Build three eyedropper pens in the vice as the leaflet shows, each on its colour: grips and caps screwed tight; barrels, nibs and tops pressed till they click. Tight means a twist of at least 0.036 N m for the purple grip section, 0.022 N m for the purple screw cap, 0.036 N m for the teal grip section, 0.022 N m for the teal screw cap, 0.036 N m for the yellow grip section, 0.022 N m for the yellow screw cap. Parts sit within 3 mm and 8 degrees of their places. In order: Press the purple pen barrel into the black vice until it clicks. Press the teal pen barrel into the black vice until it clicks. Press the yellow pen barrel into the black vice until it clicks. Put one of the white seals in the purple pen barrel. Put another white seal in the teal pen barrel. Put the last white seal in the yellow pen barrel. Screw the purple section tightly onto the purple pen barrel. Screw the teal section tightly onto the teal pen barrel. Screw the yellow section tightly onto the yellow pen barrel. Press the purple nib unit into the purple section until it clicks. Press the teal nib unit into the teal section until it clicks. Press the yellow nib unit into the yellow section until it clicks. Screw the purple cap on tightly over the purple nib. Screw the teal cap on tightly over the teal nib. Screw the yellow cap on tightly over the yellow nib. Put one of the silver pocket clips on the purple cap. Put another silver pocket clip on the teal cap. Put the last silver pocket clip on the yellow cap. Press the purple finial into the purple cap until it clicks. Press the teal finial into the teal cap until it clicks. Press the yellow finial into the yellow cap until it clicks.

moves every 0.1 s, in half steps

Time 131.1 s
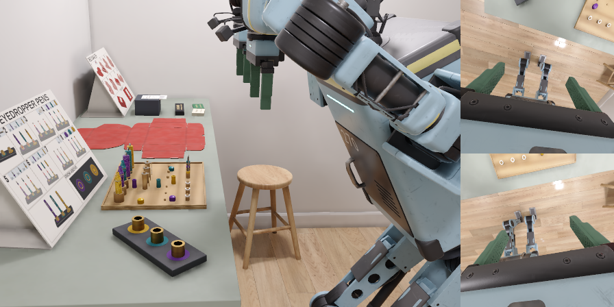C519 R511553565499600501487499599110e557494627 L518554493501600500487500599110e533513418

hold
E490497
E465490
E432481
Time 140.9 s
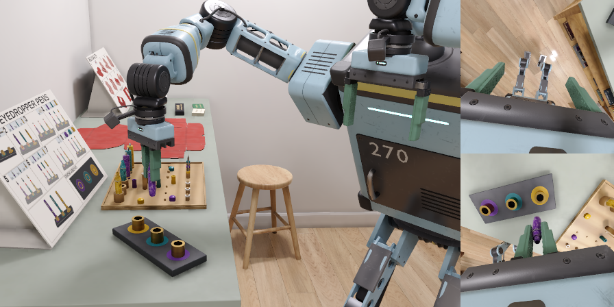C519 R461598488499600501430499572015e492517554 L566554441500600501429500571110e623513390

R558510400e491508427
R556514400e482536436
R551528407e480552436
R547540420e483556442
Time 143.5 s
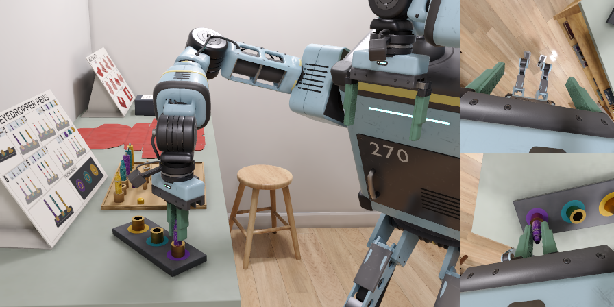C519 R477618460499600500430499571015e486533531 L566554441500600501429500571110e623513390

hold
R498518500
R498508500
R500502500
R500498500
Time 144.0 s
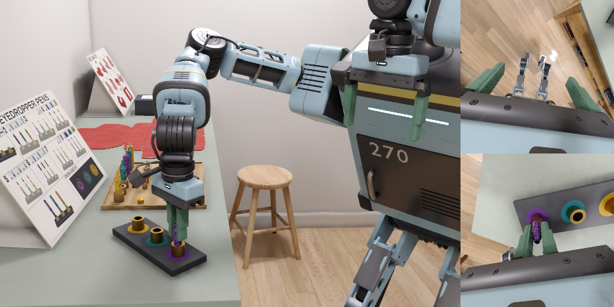C519 R477618460499600500430499571015e486533532 L566554441500600501429500571110e623513390

R500496500500500502500
hold
hold
R500500500
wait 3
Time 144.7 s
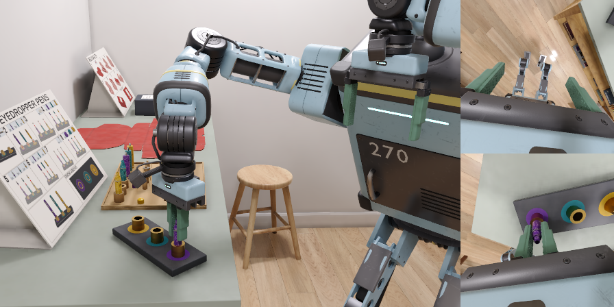C519 R477618460498600500430499571015e486533532 L566554441500600501429500571110e623513390

R500500500500500500511
hold
hold
hold
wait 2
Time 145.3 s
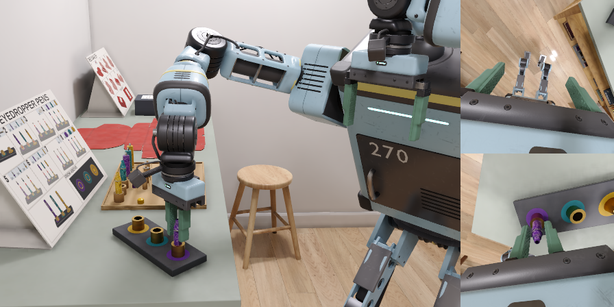C519 R477618460498600500430499571026e486533532 L566554441500600501429500571110e623513390

R500476502
R498450502
R497432504
R494428515
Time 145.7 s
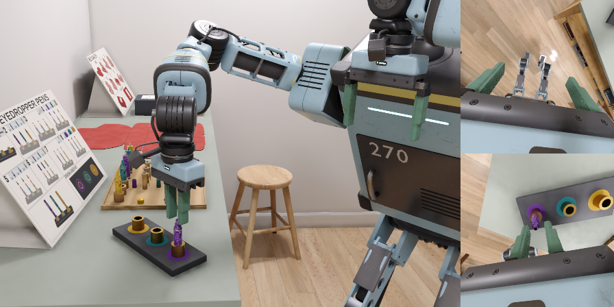C519 R477606461498600500430499571026e487529534 L566554441500600501429500571110e623513390

R477440545500502500500
R459462578
R449482597502504498500
R446492601502506498500
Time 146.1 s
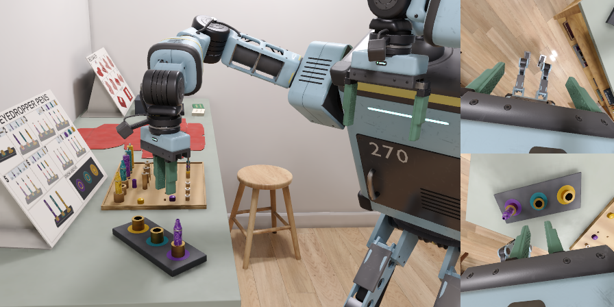C519 R467599479499600500432499573026e488526549 L566554441500600501429500571110e623513390

R446498603500506500500e503528590
R446500603500506500500
R446502605500506500500
R444502604500506500500
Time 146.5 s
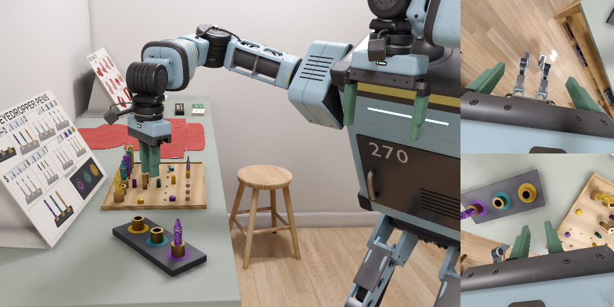C519 R455599502499600500435500576026e490532569 L566554441500600501429500571110e623513390

R444502604502506500500
R446500603502506500500
R444500604502506502500
R444502604500506502500
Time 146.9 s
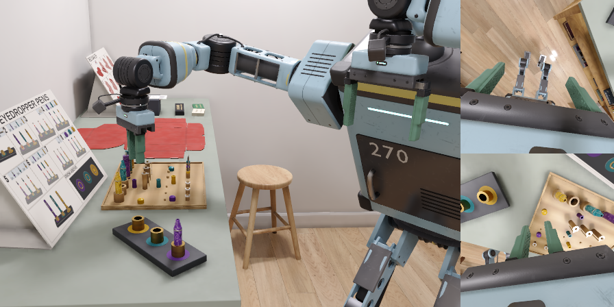C519 R443599525499600501439499579026e494539582 L566554441500600501429500571110e623513390

R444502604500506500500
R444506602502506500500
R446516597
R452526588500504502500
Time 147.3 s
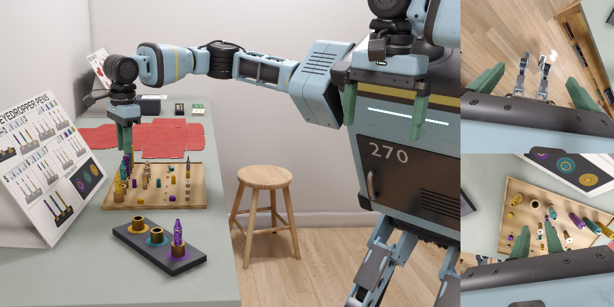C519 R432601547500600500442499581026e497544589 L566554441500600501429500571110e623513390

R469536558
R485538526
R495524507
hold
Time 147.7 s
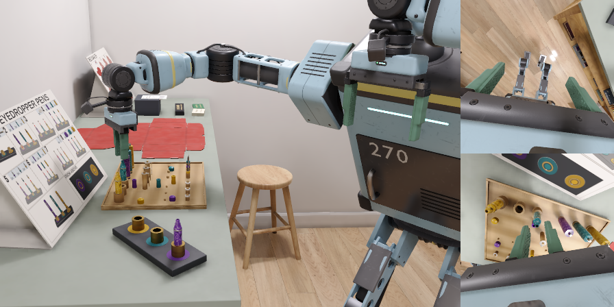C519 R429607553499600501442499582026e497546590 L566554441500600501429500571110e623513390

hold
hold
R500520500502500500500
R500540500
R500550502
